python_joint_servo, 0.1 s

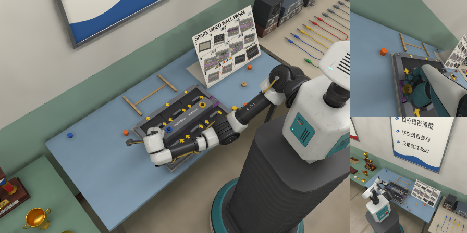R joints 32 7 62 -30 -105 105, 482 -393 53, 0 0 -100, -41 -91 0, 14, tips 5 31 122, 25 59 125, 7 63 125, -10 41 58, -22 41 53. Torso joints 398. Base. Camera 711 329 1367, -24 -51 -82, -90 44 -1
arm.servo_j([0.559, 0.116, 1.087, -0.527, -1.841, 1.828])
arm.gripper.move(0.014)
arm.move_thumb(0.005, 0.031, 0.122)
arm.move_index(0.025, 0.059, 0.125)
arm.move_middle(0.007, 0.063, 0.125)
arm.move_ring(-0.010, 0.041, 0.058)
arm.move_little(-0.022, 0.041, 0.053)
torso.move(0.398)
base.move(0.000, 0.000, 0.000)

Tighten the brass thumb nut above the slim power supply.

arm.servo_j([0.566, 0.118, 1.078, -0.520, -1.849, 1.837])
arm.gripper.move(0.000)
arm.move_thumb(0.024, 0.057, 0.112)
arm.move_index(0.022, 0.048, 0.120)
arm.move_middle(0.005, 0.047, 0.118)
arm.move_ring(-0.010, 0.041, 0.057)
arm.move_little(-0.021, 0.041, 0.051)
